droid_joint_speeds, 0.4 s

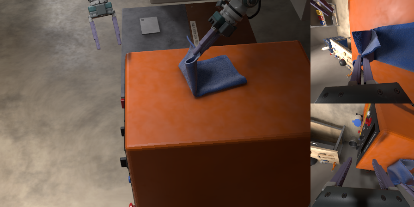R joints 87 28 -104 78 100 -35 -14, 474 -17 1309, 33 55 -77, -85 52 1, 64. L joints 38 101 -57 128 79 -26 93, 351 283 1348, 63 -32 -71, -59 40 -70, 5. Torso joints 940. Camera 1143 866 2166, -48 -48 -73, -67 74 -5

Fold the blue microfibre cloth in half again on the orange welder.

[0.01, 0.00, 0.00, 0.01, 0.00, -0.01, 0.01, 0.20, 0.88, 0.27, -1.24, -0.13, 1.92, 0.39, -2.25, 1.00, -0.004]
